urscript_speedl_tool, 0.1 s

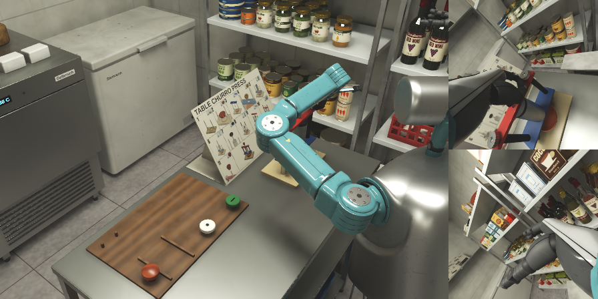R 649 444 1318, -81 -3 58, 58 2 81, 96, tips 15 -12 123, 21 106 124, 4 106 125. L 310 762 1241, 0 100 -1, 36 -1 -93, 0, tips 33 -78 95, 26 -113 120, 6 -41 64. Base. Camera 991, 0 59 81, 100 0 0

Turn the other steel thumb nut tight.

speedl(in_tool([0.000, 0.000, 0.000, 0.00, 0.00, 0.00]), a=5) # right
rq_move(0) # right
set_thumb([0.000, 0.000, 0.000]) # right
set_index([0.000, 0.000, 0.000]) # right
set_middle([0.000, 0.000, 0.000]) # right
speedl(in_tool([-0.012, -0.022, 0.005, 0.00, 0.00, 0.00]), a=5) # left
rq_move(255) # left
set_thumb([0.000, 0.000, 0.000]) # left
set_index([0.017, -0.012, -0.003]) # left
set_middle([0.000, 0.000, 0.000]) # left
set_base([0.000, 0.000, 0.00])
